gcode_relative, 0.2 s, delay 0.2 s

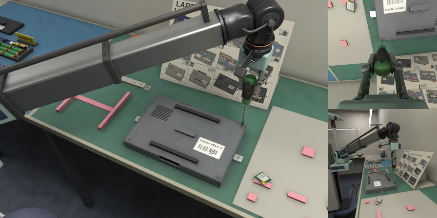R 596 -736 207, 0 0 -100, 8 100 0, 31. Base. Camera -59 -847 820, 58 35 -74, 46 -88 -6

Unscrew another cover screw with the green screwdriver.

G91 G1 X0.1 Y-2.1 Z-0.1 A0.0 B0.0 C-25.7 S21.7
